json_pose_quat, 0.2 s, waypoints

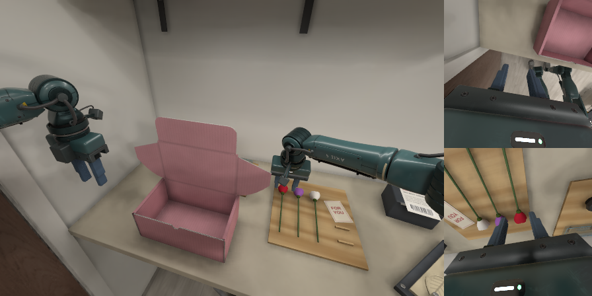R 615 -204 78, 21 -7 -97, 26 96 -1, 45. L 474 326 228, -1 0 -100, -28 -96 0, 40. Base. Camera 119 2 549, 84 2 -54, 2 -100 0
{"right": {"position": [0.615, -0.204, 0.078], "rotation": [0.112, 0.131, 0.985, -0.021], "gripper": 0.045}, "left": {"position": [0.474, 0.326, 0.228], "rotation": [0.001, 0.990, -0.141, -0.004], "gripper": 0.040}, "base": [0.000, 0.000, 0.000]}

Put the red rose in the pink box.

{"right": {"position": [0.631, -0.208, 0.067], "rotation": [0.112, 0.138, 0.984, -0.021]}}
